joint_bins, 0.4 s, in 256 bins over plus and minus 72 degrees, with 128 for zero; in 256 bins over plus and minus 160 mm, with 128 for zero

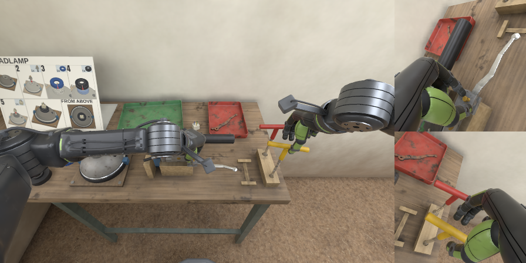R joints 108 69 -103 132 66 -79 78, 416 -255 974, -6 5 -100, 98 -19 -7, 35, tips 15 22 125, 24 72 125, 6 72 125, -10 40 66, -21 39 59. L joints 72 30 -85 119 40 -77 55, 433 13 879, 7 9 -99, -83 56 -1, 5, tips 16 -33 125, 17 -60 125, 7 -45 63, -10 -42 57, -22 -42 51. Torso joints 387. Base. Head 0 47. Camera 102 -1 1356, 68 0 -73, 0 -100 0

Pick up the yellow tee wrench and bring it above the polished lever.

124 128 126 129 123 130 131 92 128 128 128 128 128 128 128 128 128 128 128 128 128 128 128 131 128 131 130 133 125 127 43 127 129 129 127 127 128 128 129 134 128 129 133 129 130 133 128 128 128 128 128 128
